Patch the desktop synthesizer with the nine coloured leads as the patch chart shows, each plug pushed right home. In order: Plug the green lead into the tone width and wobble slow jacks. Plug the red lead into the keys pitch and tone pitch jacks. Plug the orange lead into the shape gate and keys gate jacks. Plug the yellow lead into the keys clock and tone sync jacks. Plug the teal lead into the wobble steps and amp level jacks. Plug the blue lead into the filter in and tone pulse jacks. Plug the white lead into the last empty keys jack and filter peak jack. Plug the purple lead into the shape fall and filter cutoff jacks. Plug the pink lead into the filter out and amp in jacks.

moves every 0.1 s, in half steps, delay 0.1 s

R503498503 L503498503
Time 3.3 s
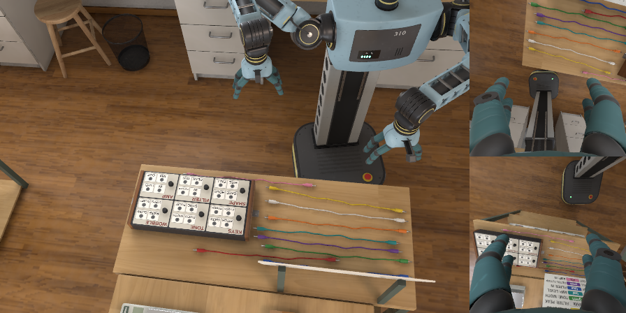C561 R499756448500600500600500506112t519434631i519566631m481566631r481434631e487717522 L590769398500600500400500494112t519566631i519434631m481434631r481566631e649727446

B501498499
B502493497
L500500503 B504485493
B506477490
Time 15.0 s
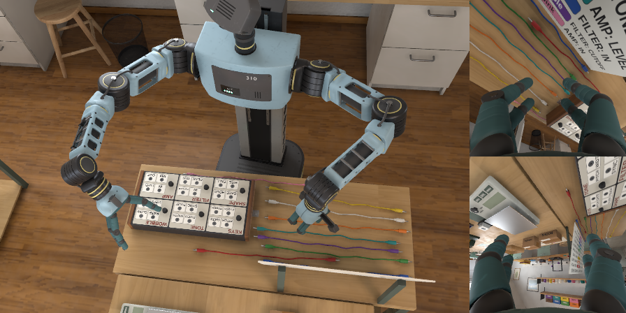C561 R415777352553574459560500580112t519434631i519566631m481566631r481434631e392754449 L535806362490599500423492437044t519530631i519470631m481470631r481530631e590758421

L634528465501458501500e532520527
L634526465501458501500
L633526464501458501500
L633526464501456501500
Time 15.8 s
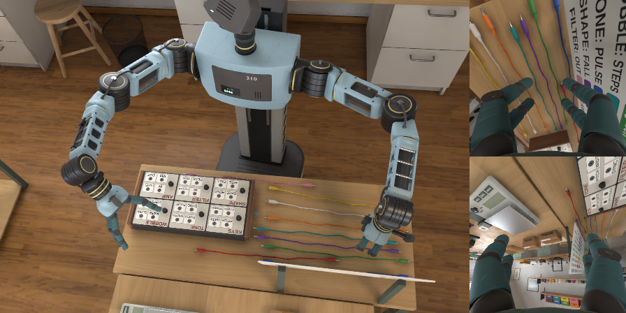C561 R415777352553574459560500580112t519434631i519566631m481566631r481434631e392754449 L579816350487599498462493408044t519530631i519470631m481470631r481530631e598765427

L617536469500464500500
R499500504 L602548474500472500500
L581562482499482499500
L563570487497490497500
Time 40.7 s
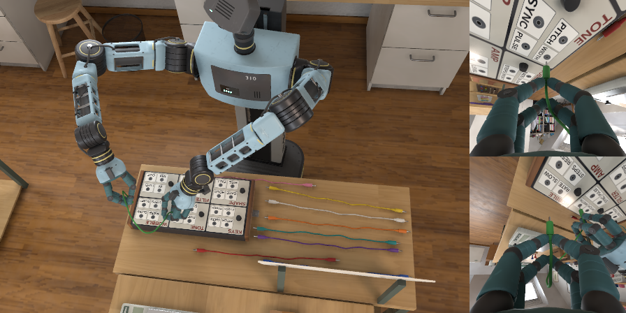C561 R399794378532575442589498546002t519495631i519513631m481505630r481494630e367757485 L427817375445578472546500411001t519506631i519489631m481494630r481505630e522740417

L506504503501500496500
L506506503503500494500
L504510501
L503512503
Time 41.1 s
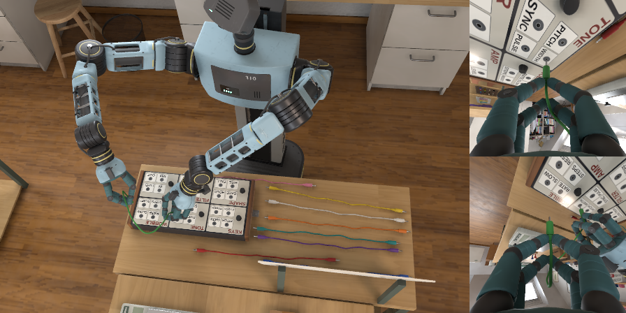C561 R399794378532575442589498546002t519495631i519513631m481505630r481494630e367757485 L428818375447580472546499411001t519506631i519489631m481494630r481505630e521741417

L503510503
hold
hold
hold
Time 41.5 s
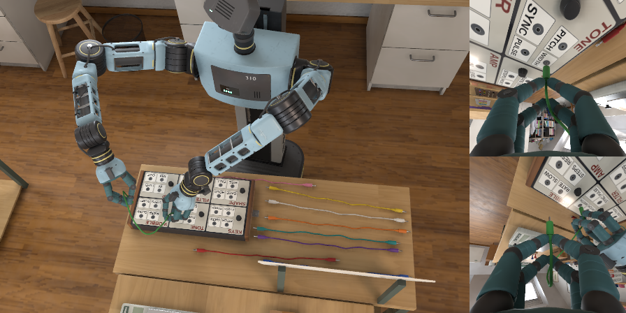C561 R399794378532575442589498546002t519495631i519513631m481505630r481494630e367757485 L428820375448581472546499411001t519506631i519489631m481494630r481505630e521742416

hold
hold
L501506501
L501514501
L501520501
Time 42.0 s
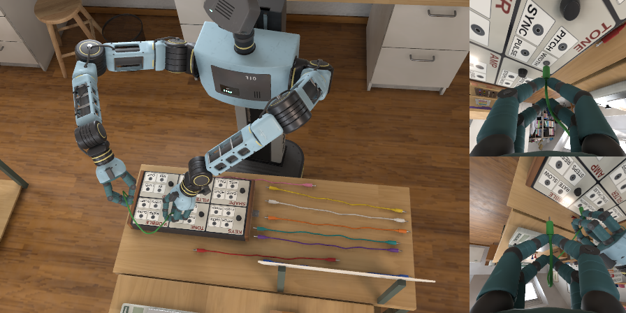C561 R399794378532575442589498546002t519495631i519513631m481505630r481494630e367757485 L428820375448581472546499411001t519506631i519489631m481494630r481505630e520742416

L500526500
L500526500
L500528500
L500526500
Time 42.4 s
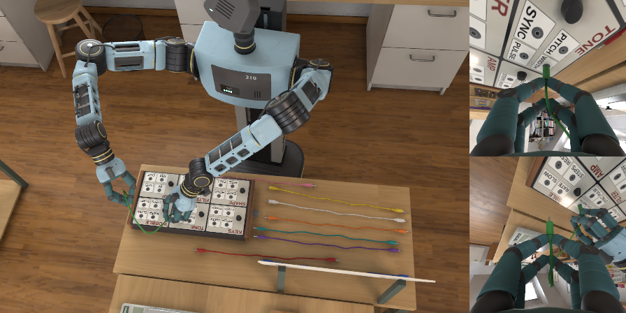C561 R399794378532575442589498546002t519495631i519513631m481505630r481494630e367757485 L427822375448581472546499411001t518506631i519489631m481494630r481505630e520743416

hold
L501518501
hold
Lt501492497i500513495m500509496r500491496
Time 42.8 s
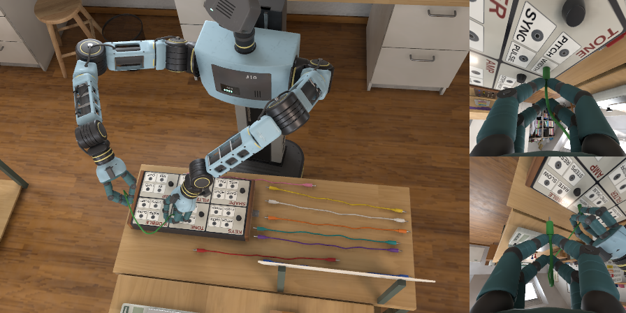C561 R399794378532575442589498546002t519495631i519513631m481505630r481494630e367757485 L427823375448581472546499411001t518506631i519489631m481494630r481505630e519744416

Lt501494498i500510497m500506497r500494497
L501510501t501496498i500507497m500503498r500496498
L503500503t501507500i500497499m500493500r500507500
L507484504499498501500t501519500i500485500m500481501r500520501
L516464509t500522501i500481501m500478501r500523501
R504506501 L529434516t500517500i500483500
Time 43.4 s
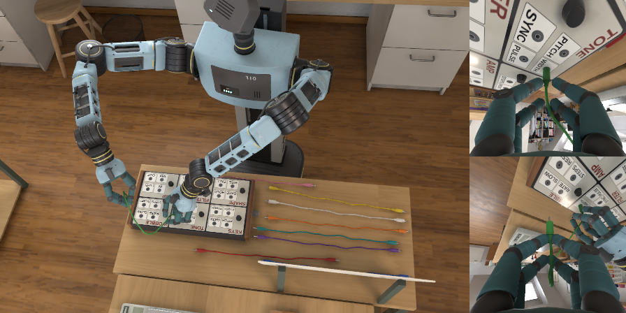C561 R398794378532575442589498546002t519495631i519513631m481505630r481494630e367757485 L428823375448581472547500412020t519518631i519482631m481484631r481516631e519743416

R503522503 L539410525i500491500r500510500
R503546500 L542390525
R501570499e498512493 L539376522m500498500
R501584499 L535370515501502499500
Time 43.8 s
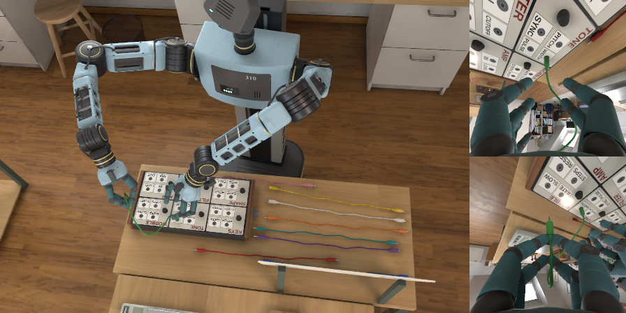C561 R399800377532575442589498546002t519495631i519513631m481505630r481494630e367759485 L434806378447580471548499412044t519530631i519470631m481471631r481530631e529732420

R501588501 L530370508
R502580504 L542388498501506496500
R502566504 L566416484501510490500
R502546504 L595448473499514486500
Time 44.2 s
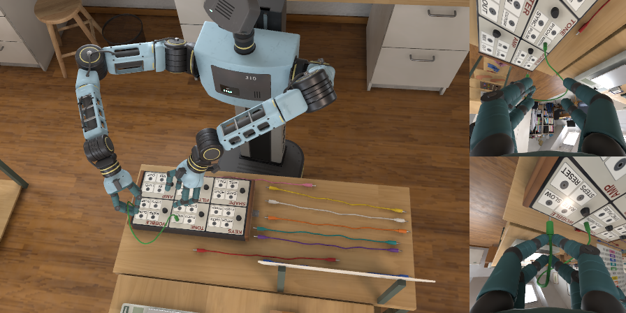C561 R399813377532575442589498546002t519495631i519513631m481505630r481494630e367761484 L439789379448581472546498411044t519530631i519470631m481470631r481530631e536727422

L619472465499516483500
R503508500500500503500 L634488460501518482500
L640494459499518480500
L641498458499518480500e583520497
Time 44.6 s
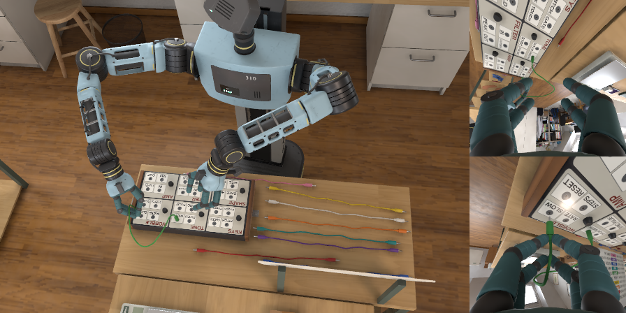C561 R399817377532575442589498546002t519495631i519513631m481505630r481494630e366763484 L458784373453585476538494408044t519530631i519470631m481470631r481530631e550728421

L641500458499520480500
L641502458500520479500
L641506458500520479500
R503498503 L637518460500518479500e566540495
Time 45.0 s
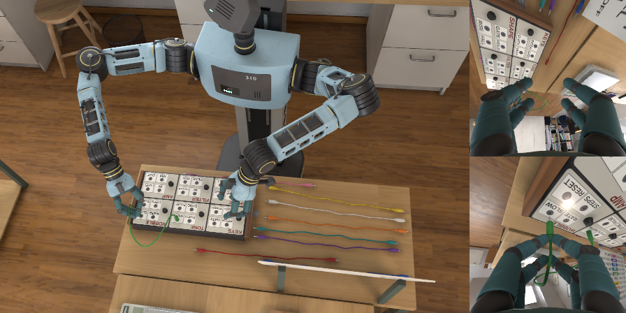C561 R398817377531576442589499546002t519495631i519513631m481505630r481494630e366763483 L483784365461590480525490404044t519530631i519470631m481470631r481530631e567733421

L633534461499518480500e562546494
L628550463499516480500e556548495
L624566464499516480500e555558493
L620574466499516480500
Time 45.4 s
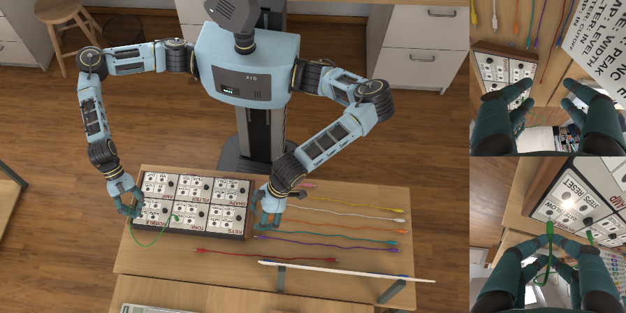C561 R399817377531576442589499546002t519495631i519513631m481505630r481494630e366763483 L504791359469593483514487402044t519530631i519470631m481470631r481530631e578741420

L617580466501516482500e546564494
L619582465499516483500e542560498
L619582465499514483500
L617582466498514482500
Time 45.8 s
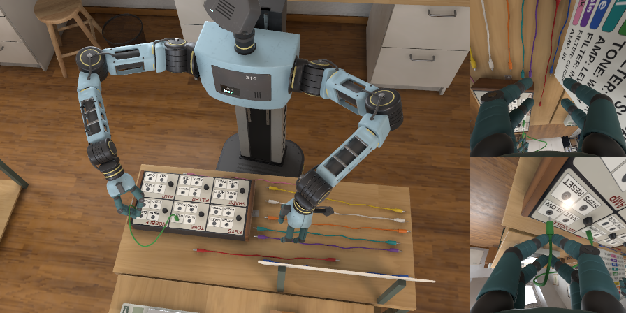C561 R399817377531576442589499546002t519495631i519513631m481505630r481494630e366763483 L523804353476596486504486401044t519530631i519470631m481470631r481530631e586751420

L616582468498514482500e527550500
L612584469499514483500e524550500
L603586472499512486500
L590588479499510489500
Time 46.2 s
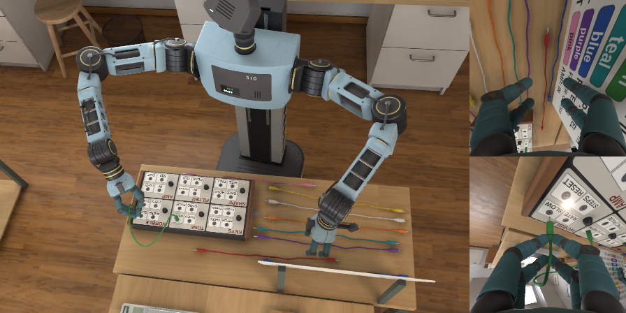C561 R399817377531576442589499546002t519495631i519513631m481505630r481494630e366763483 L539816348483598487496486401044t519530631i519470631m481470631r481530631e589757421

L574590487
R500500503 L558584493
L544572497
L530550500e507528501
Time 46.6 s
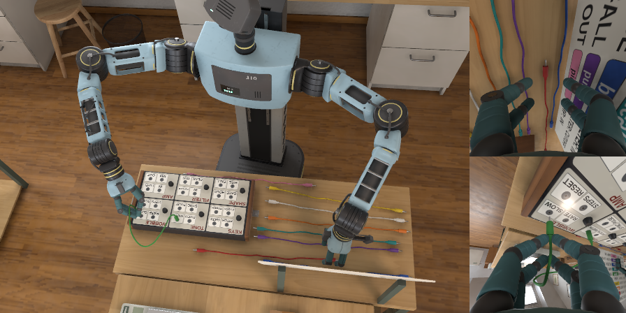C561 R399817377531576442589499546002t519495631i519513631m481505630r481494630e366763483 L552832345486598487492486401044t519530631i519470631m481470631r481530631e592764421

L516528501
hold
hold
L500500503
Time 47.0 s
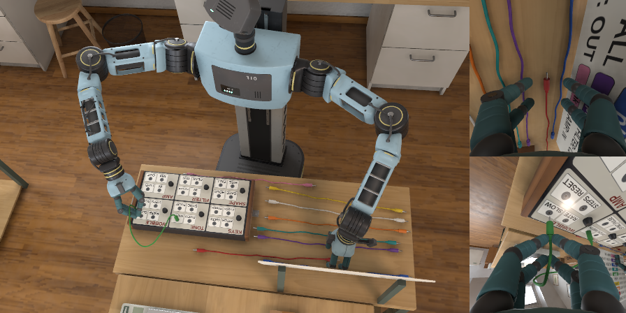C561 R399817377531576442589499546002t519495631i519513631m481505630r481494630e366763483 L554836345486598487492486401044t519530631i519470631m481470631r481530631e593767421

hold
hold
hold
R499498501 L499498501
L497498503
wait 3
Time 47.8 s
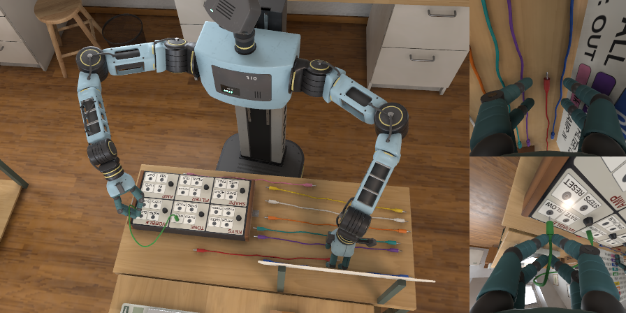C561 R399817377531576442589499546002t519495631i519513631m481505630r481494630e366763483 L554836345486598487492486401044t519530631i519470631m481470631r481530631e593767421

R500502506
R500506506500500503500
R500512506
R502514504e500510494
Re500510494
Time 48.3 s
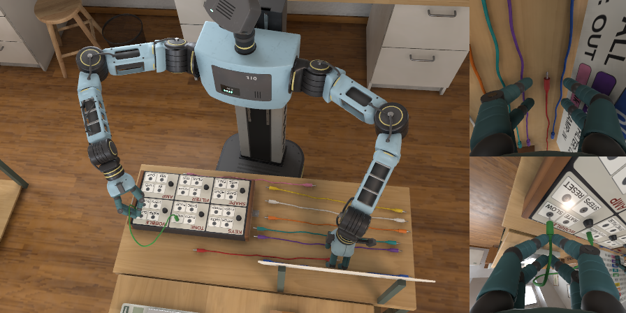C561 R398818378531576442589499546002t519495631i519513631m481505630r481494630e366763484 L554836345486598487492486401044t519530631i519470631m481470631r481530631e593767421

hold
R500502503
hold
hold
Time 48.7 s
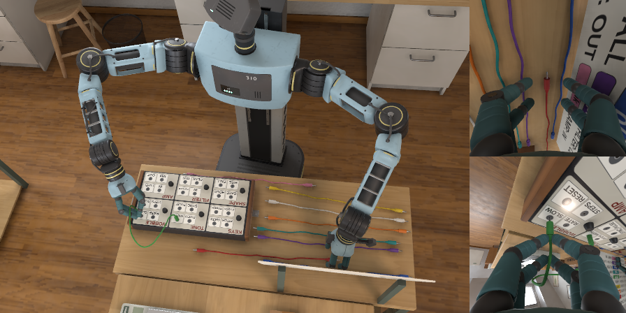C561 R399820378530576443589500546002t519495631i519513631m481505630r481494630e366764484 L554836345486598487492486401044t519530631i519470631m481470631r481530631e593767421

hold
hold
Lt500494500i500503500
Lt500497502i500502501
Lt500497502i500502501
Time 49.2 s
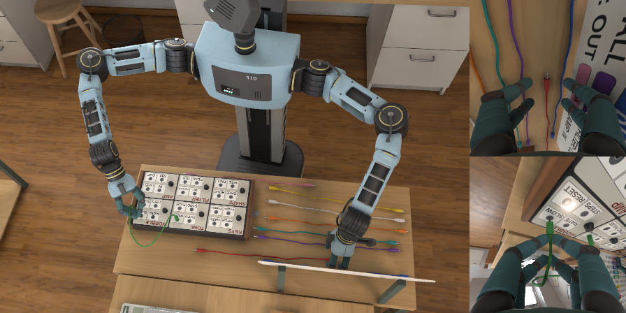C561 R399820378530576443589500546002t519495631i519513631m481505630r481494630e366764484 L554836345486598487492486401043t519529631i519470631m481470631r481530631e593767421

Lt500497501i500502501
Lt500494500i500503500
Lt500494500i500504500
Lt500494500i500504500
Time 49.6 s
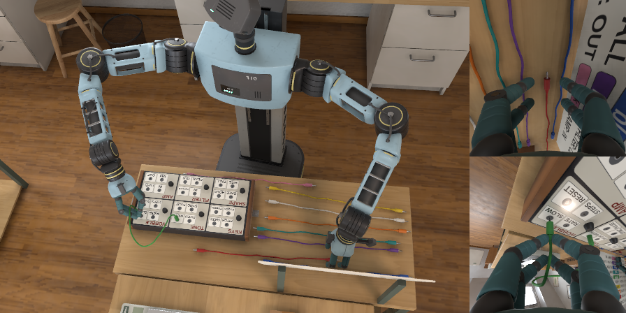C561 R399820378530576443589500546002t519495631i519513631m481505630r481494630e366764484 L554836345486598487492486401035t519524633i519473632m481470631r481530631e593767421

Lt500494499
Lt500493499i500504500
Lt500494499i500504500
Lt500494499i500504500
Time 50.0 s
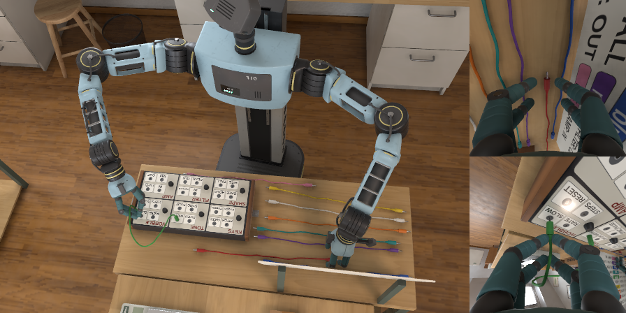C561 R399820378530576443589500546002t519495631i519513631m481505630r481494630e366764484 L554836345486598487492486401022t519515632i519477632m481470631r481530631e593767421

Lt500494499i500504500
Lt500494499i500504500
Lt500494499i500504500
R500502503 L501504501t500496500i500507499m500505500r500495500
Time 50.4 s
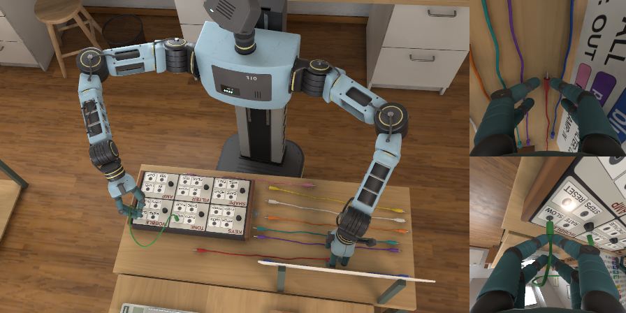C561 R399820378530576443589500546002t519495631i519513631m481505630r481494630e366764484 L554836345486598487492486401011t519509631i519481632m481470631r481530631e593767421

R500510503 L503512500t500497501i500507500
R501516501 L506522500499502499500i500506500m500505500r500495500
R501522501 L503528500i500506500m500505500r500494500
R500526500 L501528501i500506500m500505500r500494500
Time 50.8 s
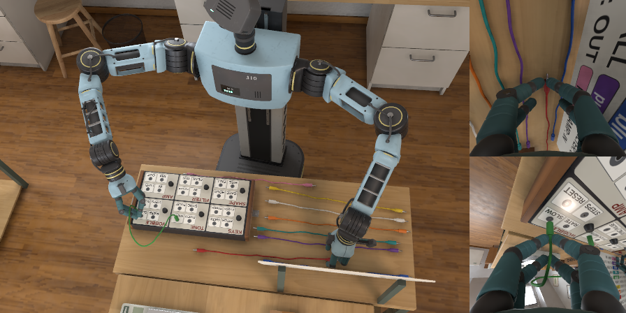C561 R399821378530576442589500546001t519495631i519513631m481505630r481494630e366765483 L554838345486598487491486401000t519505631i519489632m481475631r481525631e593768421

R500528500 L500524500500500500500i500506500m500505500r500494500
R500528500 L500516500i500505499m500505500r500494500
Lm500505500r500494500
Lm500505500r500494500
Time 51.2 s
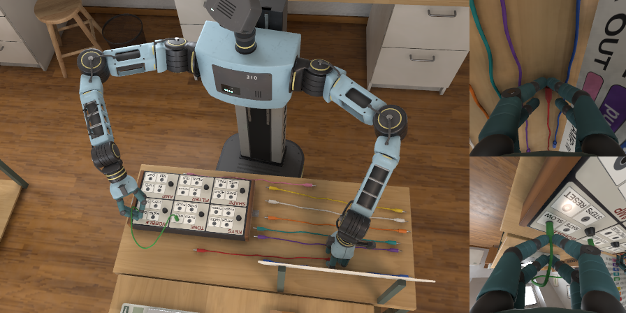C561 R399823378530576442589500546001t518495630i519513631m481505630r481494630e366765482 L555842345486598487491486401000t519506632i519492632m481481631r481518631e592768420

Lm500505500r500494500
Lm500505500r500494500
Lm500505500r500494500
Lm500505500r500494500
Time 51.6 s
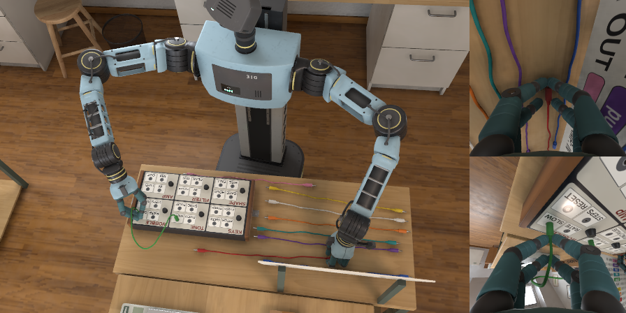C561 R399823378530576442589500546001t518495630i519513631m481505630r481494630e366765482 L555842345486598487491486401000t519506632i519493632m481485631r481513631e592769420

Lm500505500r500494500
Lt500496498i500505498m500503499r500497498
L499502501t500494497i500508496m500508496r500492496
Lt500493497i500509496m500509495r500491495
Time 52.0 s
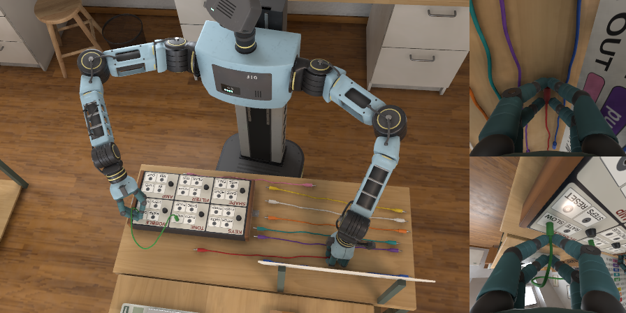C561 R399823378530576442589500546001t518495630i519513631m481505630r481494630e366765482 L555842345486598487491486401000t519505632i519494631m481488632r481509632e592769420

Lm500508496
hold
Lm500506498
hold
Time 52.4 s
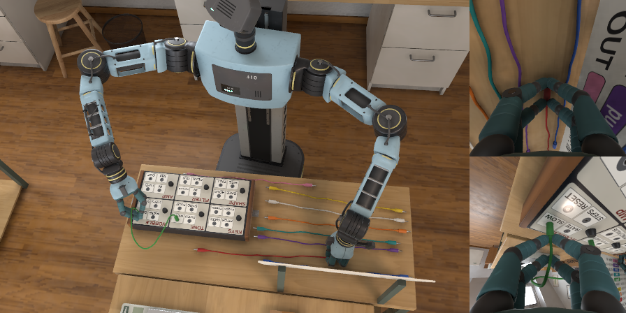C561 R399823378530576442589500546001t518495630i519513631m481505630r481494630e366765482 L554842345486598487491485401000t519504631i519495631m481491629r481506630e592769420

L500500500
hold
hold
hold
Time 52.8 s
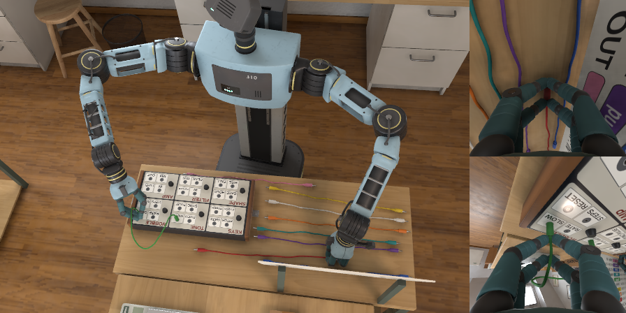C561 R399823378530576442589500546001t518495630i519513631m481505630r481494630e366765482 L554842345486598487491485401000t519503631i519494631m481493629r481505629e592769420

hold
Lt500500499i500503498m500499500r500501500
Lt500514501i500489500m500488502r500513502
Lt500526501i500477500m500479502r500524502
Lt500526500i500475500m500479501r500524501
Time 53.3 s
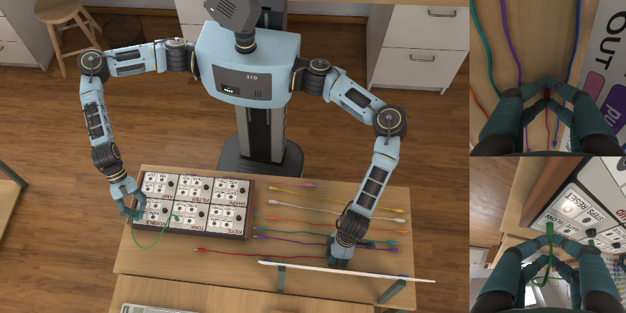C561 R399823378530576442589500546001t518495630i519513631m481505630r481494630e366765482 L554842345486598487491486401000t519506631i519494631m481490630r481507630e592769420

Lt500516499i500479500r500516500
Li500483500
Lt500501500i500487501
Li500489501
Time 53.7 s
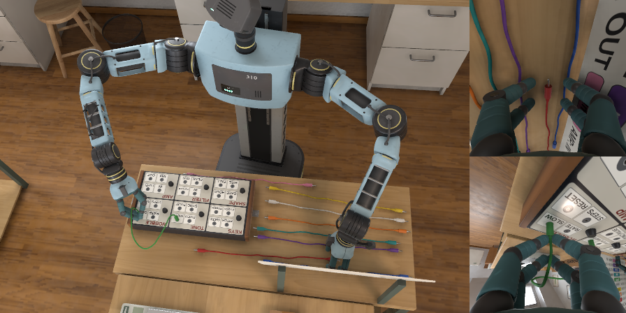C561 R399823378530576442589500546001t518495630i519513631m481505630r481494630e366765482 L555841345486598487491486401043t519531631i519472630m481470631r481530631e592768420

hold
L500500503t500499500
L502490504
L502474504
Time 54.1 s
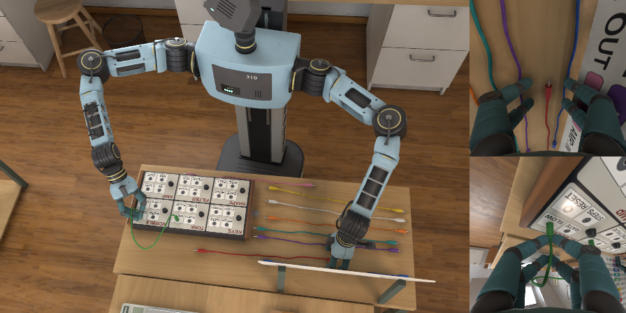C561 R399823378530576442589500546001t518495630i519513631m481505630r481494630e366765482 L555841345486598487491486401045t519531631i519469630m481470631r481531631e592768420

L500464500i500497501
L497460500i500504500
L496470499i500506500
Li500506500
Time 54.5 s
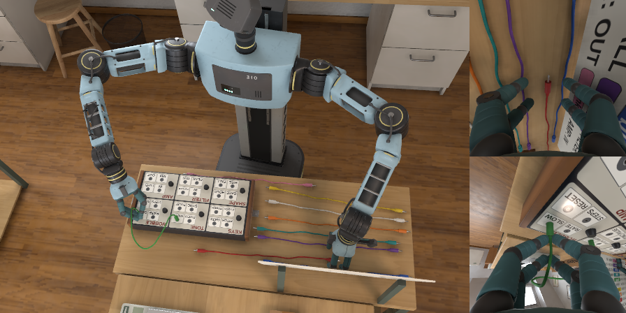C561 R399823378530576442589500546001t518495630i519513630m481505630r481494630e366765482 L555836345486598487491485401049t519530631i519465631m481470631r481531631e593767421

hold
hold
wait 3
L496500499
hold
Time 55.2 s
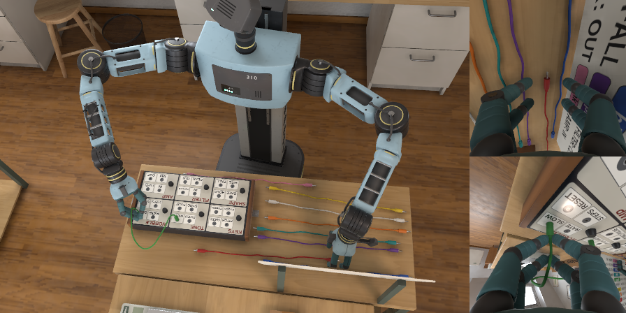C561 R399823378530576442589500546001t518495630i519513630m481505630r481494630e366765482 L555835345486598487491486401044t519530631i519470631m481470631r481531631e593767421

hold
hold
Lt500496500i500504500
Lt500497502i500502501
Li500502501
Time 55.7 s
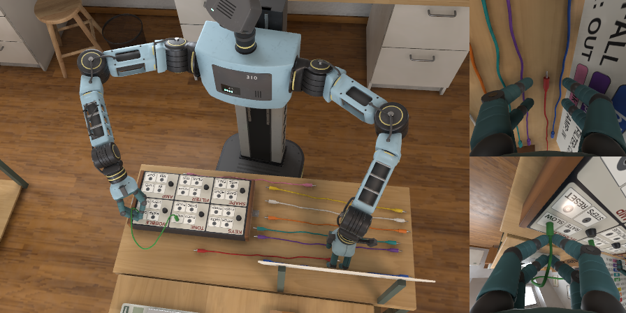C561 R399823378530576442589500546001t518495630i519513630m481505630r481494630e366765482 L554835345486598487491486401041t519528631i519471631m481470631r481531631e593767421

Lt500496501i500502501
Lt500494500i500503500
Lt500493499i500504500
Lt500494499i500504500
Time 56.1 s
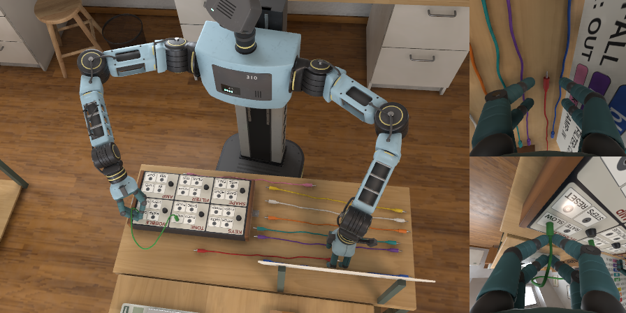C561 R399823378530576442589500546001t518495630i519513630m481505630r481494630e366765482 L554835345486598487491486401033t519523633i519474632m481470631r481531631e593767421

Lt500494499i500504500
Lt500494500i500504500
Lt500495500i500504500
Lt500494499i500504499
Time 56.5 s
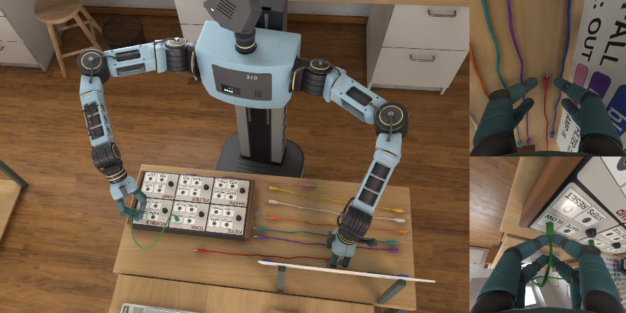C561 R399823378530576442589500546001t518495630i519513630m481505630r481494630e366765482 L554835345486598487491486401021t519516632i519478632m481470631r481531631e593767421

Lt500494498i500504499
Lt500494498i500504499
Lt500494499
L500506500500502500500t500497501i500505500m500505500r500495500
